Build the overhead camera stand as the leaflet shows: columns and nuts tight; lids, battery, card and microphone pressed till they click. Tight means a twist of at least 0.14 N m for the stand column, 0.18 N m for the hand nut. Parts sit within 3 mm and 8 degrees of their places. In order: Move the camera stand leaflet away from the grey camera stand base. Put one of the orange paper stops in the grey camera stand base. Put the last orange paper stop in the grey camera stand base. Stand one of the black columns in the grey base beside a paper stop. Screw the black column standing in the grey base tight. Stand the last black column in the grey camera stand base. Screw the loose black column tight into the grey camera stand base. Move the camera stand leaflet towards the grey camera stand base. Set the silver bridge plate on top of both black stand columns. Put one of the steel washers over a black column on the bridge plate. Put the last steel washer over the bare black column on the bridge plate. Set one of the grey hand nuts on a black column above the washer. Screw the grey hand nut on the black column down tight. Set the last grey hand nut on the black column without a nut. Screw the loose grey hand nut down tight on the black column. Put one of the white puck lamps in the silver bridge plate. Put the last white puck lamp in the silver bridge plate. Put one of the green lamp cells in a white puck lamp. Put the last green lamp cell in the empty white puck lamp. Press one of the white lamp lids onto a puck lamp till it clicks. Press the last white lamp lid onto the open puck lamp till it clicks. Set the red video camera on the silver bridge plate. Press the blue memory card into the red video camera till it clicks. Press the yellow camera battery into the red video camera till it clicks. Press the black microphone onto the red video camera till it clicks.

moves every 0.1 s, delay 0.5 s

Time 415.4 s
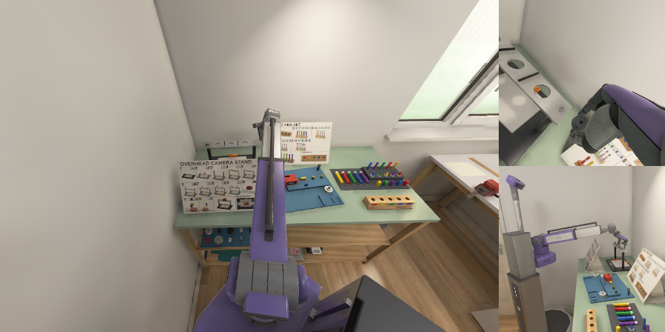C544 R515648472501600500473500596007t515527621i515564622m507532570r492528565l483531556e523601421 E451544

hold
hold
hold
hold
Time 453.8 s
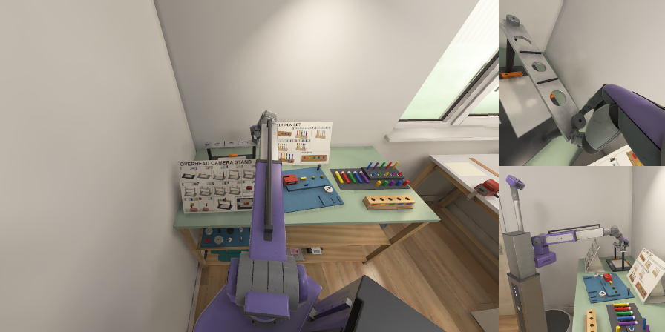C544 R508655474500600500452500588013t514524622i515568623m507534581r492530575l483532565e522607427 E451544

Rt511514498i491485496
Rt512509499i493488497
hold
Rt513509498i494489497
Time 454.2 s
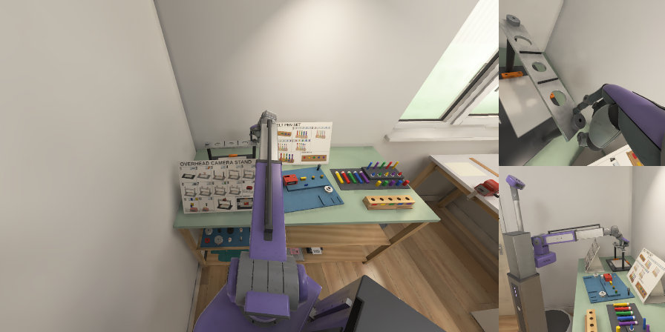C544 R508655474500600500452500588005t499529622i531563623m507534581r492530575l483532565e522607427 E451544

Rt513509497i492489497
Rt514510496i492489496
Rt514511495i493488496
Rt513513495i494487496
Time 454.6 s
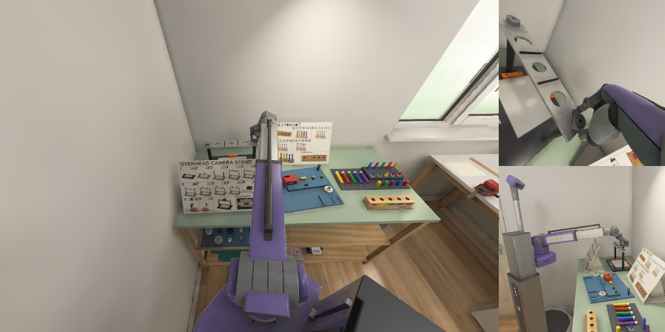C544 R507655474500600500452500588000t501534622i529559622m507535581r492530575l483532565e522607427 E451544

Rt511514495
Rt509515495
Rt502499500i497500500
Rt501496499i498503500
